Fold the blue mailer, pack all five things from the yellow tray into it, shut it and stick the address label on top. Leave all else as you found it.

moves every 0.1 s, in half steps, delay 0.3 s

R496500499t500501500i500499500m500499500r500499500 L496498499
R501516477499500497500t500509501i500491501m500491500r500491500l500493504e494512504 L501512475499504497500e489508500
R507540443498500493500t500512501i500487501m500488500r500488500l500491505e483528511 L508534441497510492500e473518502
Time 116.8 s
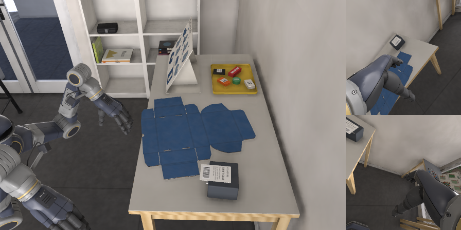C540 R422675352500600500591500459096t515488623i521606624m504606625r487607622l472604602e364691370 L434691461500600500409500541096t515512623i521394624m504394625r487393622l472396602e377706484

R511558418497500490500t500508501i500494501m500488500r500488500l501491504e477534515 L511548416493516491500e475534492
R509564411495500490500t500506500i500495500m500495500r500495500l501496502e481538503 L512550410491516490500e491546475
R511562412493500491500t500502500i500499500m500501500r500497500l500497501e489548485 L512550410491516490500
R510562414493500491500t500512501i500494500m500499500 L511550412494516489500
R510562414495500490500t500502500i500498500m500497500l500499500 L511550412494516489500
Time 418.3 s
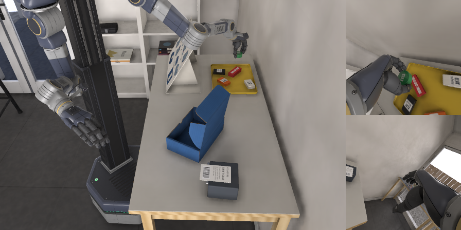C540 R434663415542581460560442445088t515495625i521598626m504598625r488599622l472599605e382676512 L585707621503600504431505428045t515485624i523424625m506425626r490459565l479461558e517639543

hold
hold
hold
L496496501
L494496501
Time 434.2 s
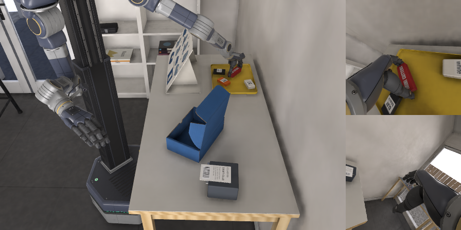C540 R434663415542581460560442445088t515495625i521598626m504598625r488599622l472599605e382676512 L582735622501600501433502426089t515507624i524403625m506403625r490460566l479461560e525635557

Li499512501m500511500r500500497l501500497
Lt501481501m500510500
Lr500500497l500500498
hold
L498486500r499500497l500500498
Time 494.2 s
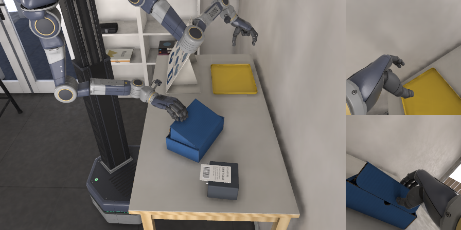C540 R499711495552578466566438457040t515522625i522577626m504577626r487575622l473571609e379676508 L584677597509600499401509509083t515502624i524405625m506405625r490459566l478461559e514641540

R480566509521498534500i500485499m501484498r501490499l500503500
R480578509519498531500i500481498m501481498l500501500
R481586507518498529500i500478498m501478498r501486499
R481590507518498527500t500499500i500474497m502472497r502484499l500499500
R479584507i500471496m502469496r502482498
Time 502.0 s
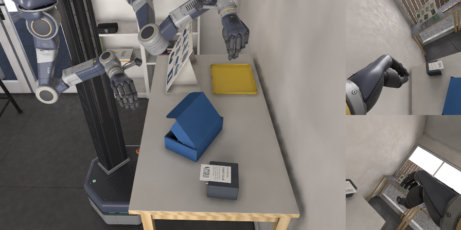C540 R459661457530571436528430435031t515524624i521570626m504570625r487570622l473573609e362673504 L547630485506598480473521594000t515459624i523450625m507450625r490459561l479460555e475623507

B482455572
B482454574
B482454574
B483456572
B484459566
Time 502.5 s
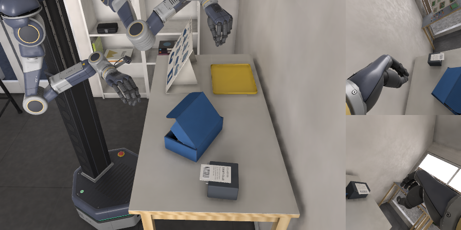C540 R459661463545571445543429444031t515524624i521570626m504570625r487570622l473573609e354674487 L537630512511598482451521584000t515459624i523450625m507450625r490459561l479460555e464623516

B485464558
B487470549
B490477538
B494485525
B497493511
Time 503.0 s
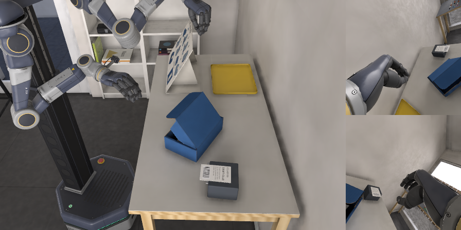C540 R458661469557571458556429456031t515524624i521570626m504570625r487570622l473573609e352674466 L522630536515598485431521570000t515459624i523450625m507450625r490459561l479460555e450623523

hold
hold
hold
hold
hold
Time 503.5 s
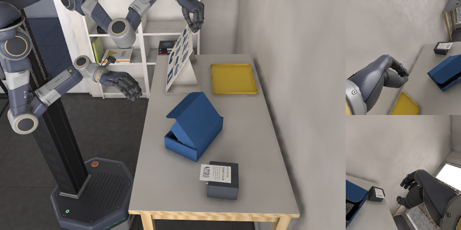C540 R458661471559571462558430460031t515524624i521570626m504570625r487570622l473573609e352674459 L518630541516598486427521565000t515459624i523450625m507450625r490459561l479460555e445623524

hold
hold
L499500501
hold
hold
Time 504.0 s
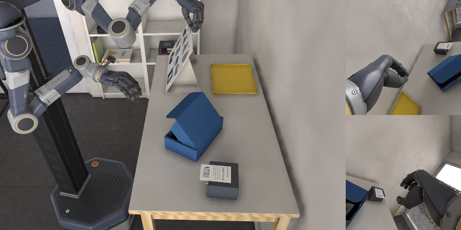C540 R458661471559571462558429460031t515524624i521570626m504570625r487570622l473573609e352674459 L518630541516598486427521565000t515459624i523450625m507450625r490459561l479460555e445623524

R497504500 L497502500
R497512500e501514501 L497512500e500514500
R497524500e503528503 L497524500e501526501
R499534501e503538503 L497534500e501536501
R499542501e500540500 L499542501e500542500
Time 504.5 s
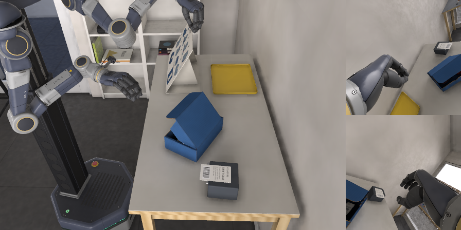C540 R458662471559571462558429460031t515524624i521570626m504570625r487570622l473573609e351673459 L518631541516598486427521565000t515459624i523450625m507450625r490459561l479460555e445623524

R499552501e497540497 L499552501e497548500
R497548500e499540499 L497548500e499546501
R497540500e500540500 L497540500e500542500
R497538500e500540503 L497536500e501540501
R497536500e500540503 L499536501e501538501
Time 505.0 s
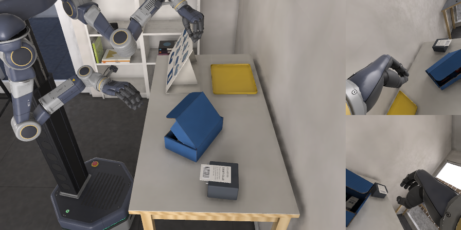C540 R458673471559571462558429460031t515524624i521570626m504570625r487570622l473573609e351683459 L518643541516598486427521565000t515459624i523450625m507450625r490459561l479460555e445633524

R499538501e501540501 L497538503e500538500
R499538501e501540501 L499536501e500538500
R497538500e501540501 L497538500e500540500
R497540500e500540500 L497540500e500540500
R497538500e501540501 L497538500e500540500
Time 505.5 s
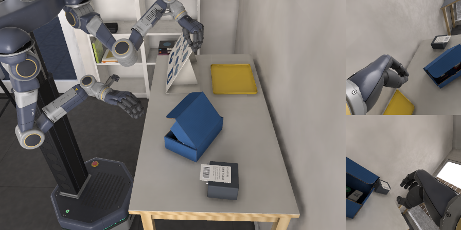C540 R458684471559571462558429460031t515524624i521570626m504570625r487570622l473573609e351694459 L518653542516598486427521565000t515459624i523450625m507450625r490459561l479460555e445644524

R499536501e503542503 L497536500e501538501
R499540501e501542501 L499538501e501540501
R499540501e501542501 L499538501e501540501
R497538500e501542501 L497540500e500540500
R497540500e501542501 L497540500e500542500
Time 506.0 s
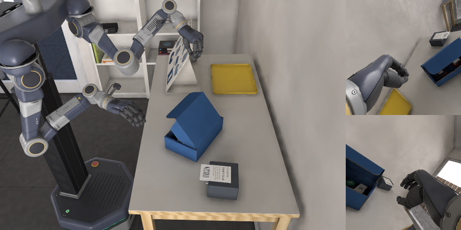C540 R458695471559571462558429460031t515524624i521570626m504570625r487570622l473573609e351705459 L518664541516598486427521565000t515459624i523450625m507450625r490459561l479460555e445655524

R497540500e501542501 L497540500e501542501
R499534501e504542504 L499532501e503536500
R499522501e506538506 L499522501e504528501
R499510501e504522504 L497510500
L497502500
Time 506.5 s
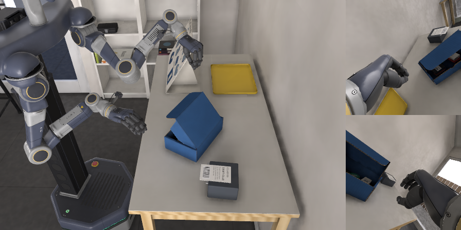C540 R458706471559571462558429460031t515524624i521570626m504570625r487570622l473573609e351716459 L518676541516598486427521565000t515459624i523450625m507450625r490459561l479460555e445667524

R497500500
hold
hold
hold
E492500
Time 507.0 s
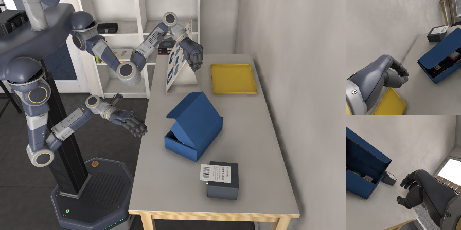C540 R458708471559571462558429460031t515524624i521570626m504570625r487570622l473573609e352721459 L518677541516598486427521565000t515459624i523450625m507450625r490459561l479460555e445671524

E471498
E440496
E408493
E380491
E360489
E350489
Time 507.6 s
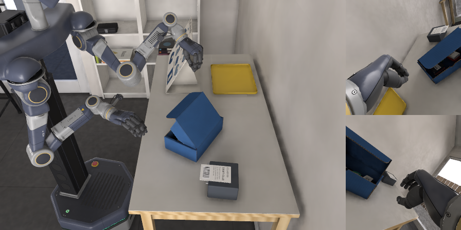C540 R458708471559571462558429460031t515524624i521570626m504570625r487570622l473573609e352721459 L518678541516598486427521565000t515459624i523450625m507450625r490459561l479460555e445671524

E352489
E365490
E387491
E418494
E452496
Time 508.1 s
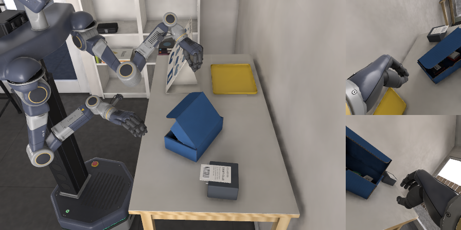C540 R458708471559571462558429460031t515524624i521570626m504570625r487570622l473573609e352721459 L518678541516598486427521565000t515459624i523450625m507450625r490459561l479460555e445671524

hold
hold
hold
hold
hold
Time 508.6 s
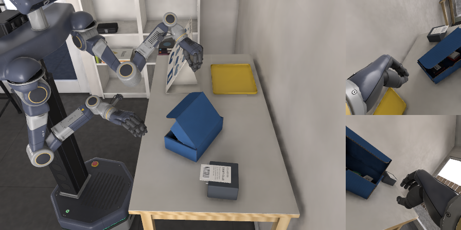C540 R458708471559571462558429460031t515524624i521570626m504570625r487570622l473573609e352721459 L518678541516598486427521565000t515459624i523450625m507450625r490459561l479460555e445671524

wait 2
Le504530520
Le510554543
L497500504e510558551
Le511550553
L498500501e510548556
Le508544560
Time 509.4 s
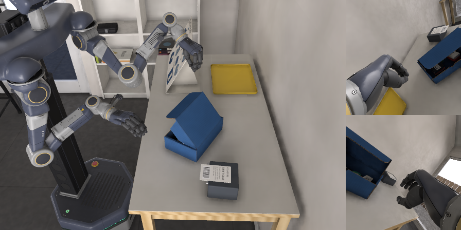C540 R458708471559571462558429460031t515524624i521570626m504570625r487570622l473573609e352721459 L518677541516598486427521565000t515459624i523450625m507450625r490459561l479460555e446676528

Le507540562
Le507534562
Le507528562
Le505524563
Le504520562
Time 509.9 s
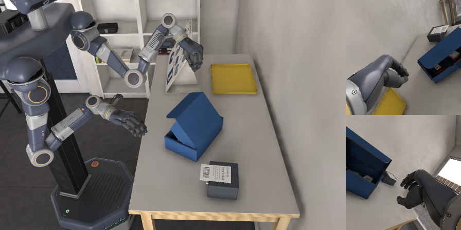C540 R458708471559571462558429460031t515524624i521570626m504570625r487570622l473573609e352721459 L518678541516598487427521565000t515459624i523450625m507450625r490459561l479460555e448689544

hold
hold
hold
R524512530
R553526562
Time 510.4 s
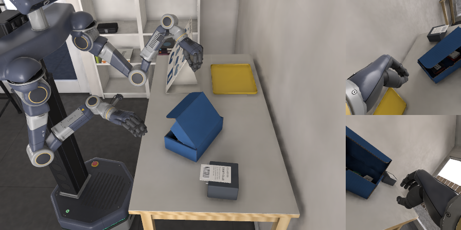C540 R458708471559571462558429460031t515524624i521570626m504570625r487570622l473573609e352721459 L518678542516598486427521565000t515459624i523450625m507450625r490459561l479460555e450695558

R564530574499500503500
R562530575
R560530574
R558528568501500502500
R555524550
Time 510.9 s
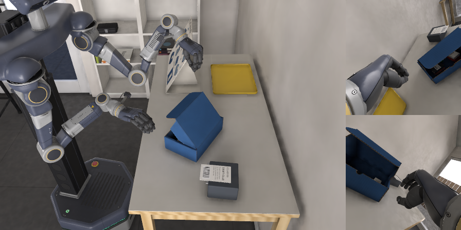C540 R467713481559571461559430460031t515524624i521570626m504570625r487570622l473573609e362723468 L518678541516598486427521565000t515459624i523450625m507450625r490459561l479460555e450695558

R549518527501500502500
R544512501503500505500
R538508481506500506500
R527508478509500513500
R516506484514500522500
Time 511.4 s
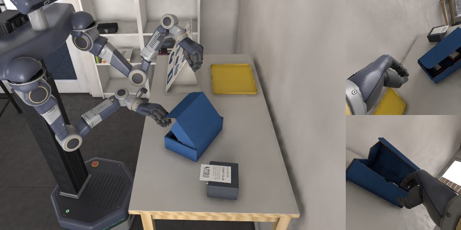C540 R483720497557572461560431459031t515524624i521570626m504570625r487570622l473573609e377722481 L518678542516598486427521565000t515459624i523450625m507450625r490459561l479460555e450695558

R509506491519500526500
R507508492520500528500
R508508493520498528500
R506508494519498526500
R502504495511500517500
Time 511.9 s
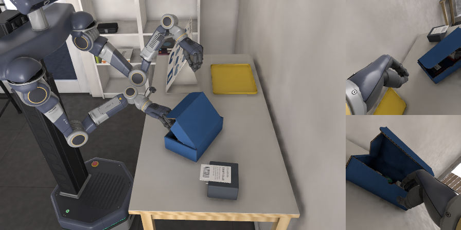C540 R490724494544584469570446452031t515524624i521570626m504570625r487570622l473573609e383720485 L518678542516598486427521565000t515459624i523450625m507450625r490459561l479460555e450695558

hold
hold
hold
hold
Rt500505500i500494500m500495500r500495500l500495500
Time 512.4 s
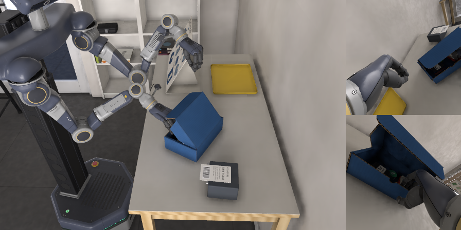C540 R491726493528594481578466447031t515524624i521570626m504570625r487570622l473573609e389718488 L518678542516598486427521565000t515459624i523450625m507450625r490459561l479460555e450695558

hold
Rt500505500i500493500m500494500r500495500l500495500
Rt500504500i500493500m500494500r500495500l500495500
Rt500504500i500494500m500494500r500495500l500495500
Ri500493499m500494499r500495500l500495500
Rt500504500i500493499m500494499r500495500l500495500
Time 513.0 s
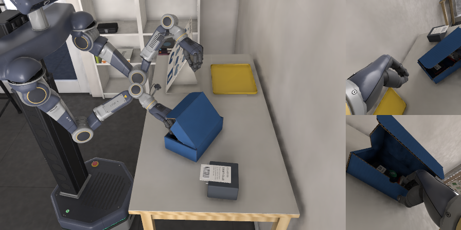C540 R491726493528594480578466447021t515528624i521564626m504565626r487565622l473568609e389718488 L518678542516598486427521565000t515459624i523450625m507450625r490459561l479460555e450695558

Rt500504500i500494500m500495500r500495500l500495500
Rt500504500i500501500m500496500r500495500l500495500
R498500501t500504500i500502499m500496500r500495500l500501500
Rt500504500m500496500r500495500
Rt500504500i500501500m499500500r500499500
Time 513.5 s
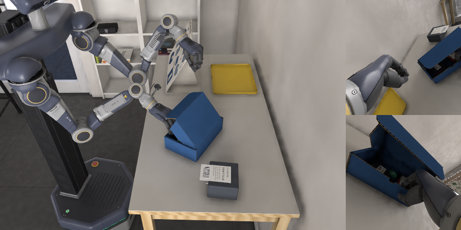C540 R491726493528594480578466447006t515534624i521555626m504556625r487557622l472560609e389718488 L518678542516598486427521565000t515459624i523450625m507450625r490459561l479460555e450695558

Rt500503499i500499500m500499499r501498499l500499500
R497500499t501507497i500496499m500497498r501497499l500499500
Rt501512495i499494498m501495498r501496498
Rt501513496i499494498l500499500
Rt501512496
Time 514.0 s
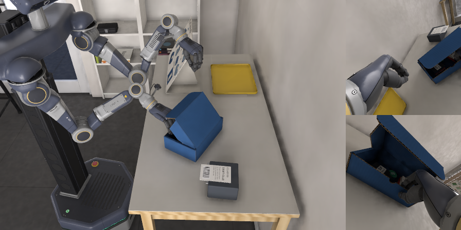C540 R491726493528594480578466448002t515538624i521556625m504554626r487554622l473560609e389718488 L518678542516598486427521565000t515459624i523450625m507450625r490459561l479460555e450695558

R491498496502496499500m500495498
R479498491502488499500l500499500
R467498486500480500500r500497499
R458500482500472500500r500498499
R453500481500468500500
R453498481500468500500t500512496i500493498l500499500
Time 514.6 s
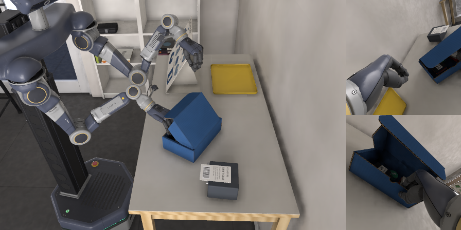C540 R489726492529594483581466453000t516540624i520554625m504553625r488553621l473558609e386719486 L518678542516598486427521565000t515459624i523450625m507450625r490459561l479460555e450695558

R455498481500466500500
R455500481500464500500 L497500499
R455500481502464499500i500491496l500499500
R457500480502464499500
R466498484500472500500
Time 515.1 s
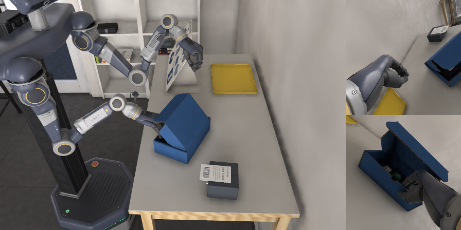C540 R477726487533594492592466480000t516541624i521556626m504552625r488551621l473557609e371723475 L518678542516598486427521565000t515459624i523450625m507450625r490459561l479460555e450695558

hold
R496498500
hold
Rt498511496l500499500
hold
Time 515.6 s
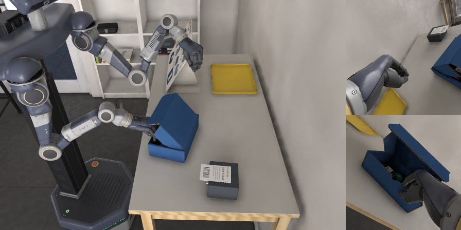C540 R469726484534594500594466501000t517540624i521556625m504551625r488551621l473556609e360723469 L518678541516598486427521565000t515459624i523450625m507450625r490459561l479460555e450695558

hold
R499498503
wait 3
R491498489 L496510484497512506500
R489498476 L494524464496524514500
R487498468t497511496i499490497l500499500 L493528458495528516500
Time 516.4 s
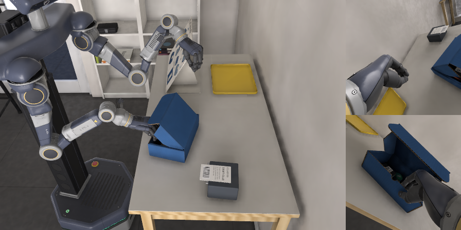C540 R469726484534594500594466500000t517540624i521556625m504551625r488551621l473555609e360723470 L518678541516598486427521565000t515459624i523450625m507450625r490459561l479460555e450695558

R488498470 L493528458493528516500
R486498471 L493528458493528516500
R486498471 L493528458493528516500
R488498470 L493530458493528516500
R489498472 L496530459494528515500
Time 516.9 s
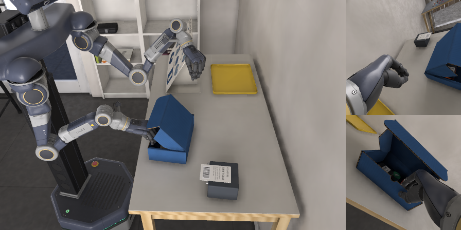C540 R467726478534594501594466501000t516540624i521555625m504552625r488551621l473555609e357723469 L516685532500598480441516579000t515459624i523450625m507450625r490459561l479460555e451693557

R490498483 L496528459495528516500
L493528458494528517500
L493530458493528516500
L495528462493524513500
L495516475498514508500
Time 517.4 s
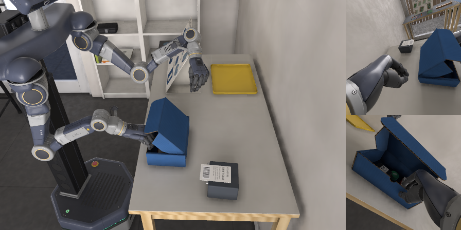C540 R465726472534594501594466501000t515540624i521554625m504552625r488552621l473555609e354723468 L515693520478595477462513592000t515459624i523450625m507450625r490459561l479460555e453688555

L495504491499504503500
R498498501
hold
hold
L498498501
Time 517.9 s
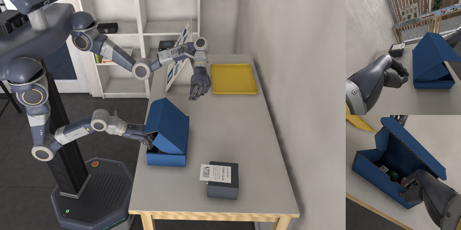C540 R465726472534594501594466501000t515540624i521554625m504552625r488552621l473555609e354723468 L513698513467592478475514596000t515459624i523450625m507450625r490459561l479460555e456683554

hold
L499496503
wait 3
Rt499506498i500496498m500498499
Rt500501500i500499500m500499500r500499500
Rt500499500i500502500m500502500r500502500l500502500
Rt500498500i500503500m500503500r500503500l500503500
Rt500496500i500504500m500504500r500505500l500505500
Rt500492500i500507500m500510500r500509500l501507500
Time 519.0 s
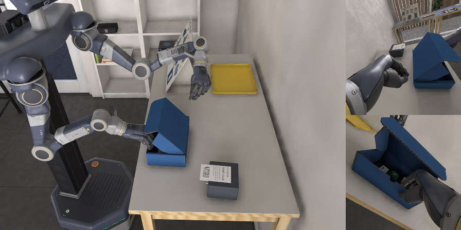C540 R465726472534594500594466501000t515538625i521555626m504553626r487552621l473555609e354723468 L514697514467592478474514596000t515459624i523450625m507450625r490459561l479460555e456683554

Rt500484500i500515500m500512499r500514500l498515500
Rt500483500i500517500m500514499r500517500l500514501
Rm500513500r500514501l500514500
hold
Rr500503500l500504499
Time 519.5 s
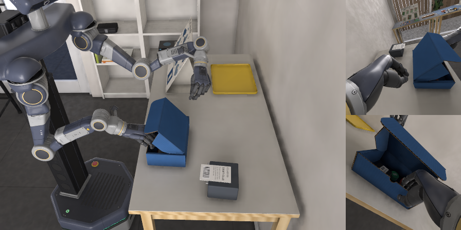C540 R465726472534594500594466501025t515526625i521568625m504565625r487566621l472568610e354723468 L514697514467592478474514596000t515459624i523450625m507450625r490459561l479460555e456683554

hold
hold
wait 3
R496496500500502491500 L498504492500502500500
R491492500498508476500 L501514477500504500500
R487488501498512467500 L502520467500506500500
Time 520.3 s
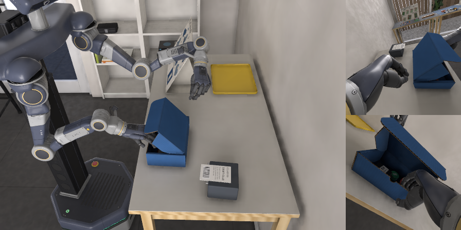C540 R465726472534594500594466501044t515517624i521576625m504576625r487577621l473578609e354723468 L514697514467592478474514596000t515459624i523450625m507450625r490459561l479460555e456683554

R486484499497514465500e435478470 L501520465500506500500
R478484501498512467500 L501524465499504498500
R464486506500508470500 L501532465499504498500
R451474511500506479500 L499546462
R445456517500502491500 L497564458
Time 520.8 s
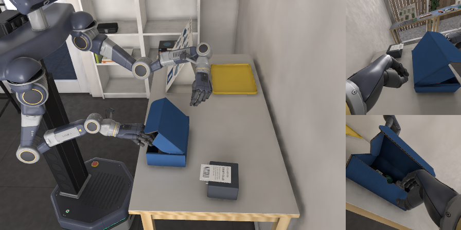C540 R463722471555583494583444493044t515517624i521576625m504576625r487577621l473578609e341719463 L514702506466592479478514597000t515459624i523450625m507450625r490459561l479460555e457681552

R460432518 L494578460
R482410517499500507500 L492580461
R501398518501500511500 L492566468
R510400522501500511500 L488544479
R525416525501500511500 L486528487
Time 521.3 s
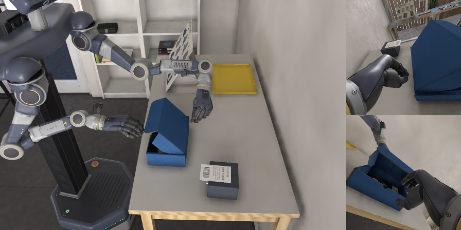C540 R452710475564576492576435491044t515517624i521576625m504576625r487577621l473578609e326712462 L514719496465592480480514597000t515459624i523450625m507450625r490459561l479460555e456681550

R552436528501500511500 L485520490499502498500
R576452529500500512500 L486516492
R589458528500500509500 L493508495500500500500
R576466522501500506500
R537482509
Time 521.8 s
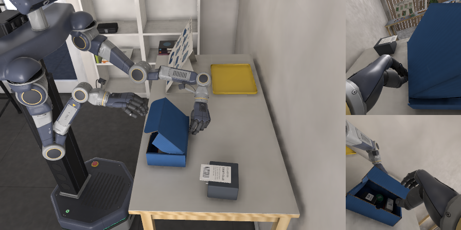C540 R461688481556582493582443490044t515517624i521576625m504576625r487577621l473578609e362723470 L511729490466592480481514597000t515459624i523450625m507450625r490459561l479460555e454683548

R505494502500500500500
hold
hold
hold
hold
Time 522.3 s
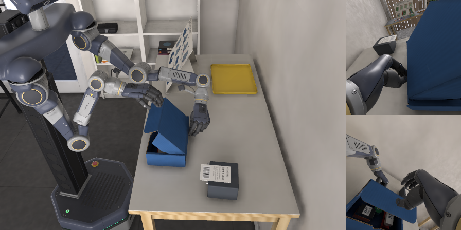C540 R473682485552585494584447490044t515517624i521576625m504576625r487577621l473578609e387720478 L511730490466592480481514597000t515459624i523450625m507450625r490459561l479460555e453684547

R498502501
hold
R497500499
hold
hold
R503516501
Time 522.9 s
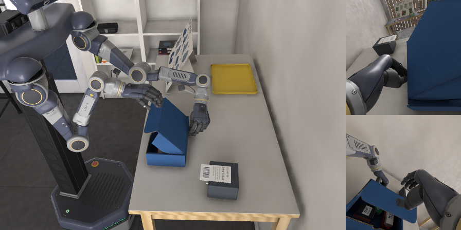C540 R473683485553585494584447490044t515517624i521576625m504576625r487577621l473578609e387720477 L511730490466592480481514597000t515459624i523450625m507450625r490459561l479460555e453684547

R507534501
R504538500500500496500
R500534500500500491500
R498530501499500489500
R499530503499500489500
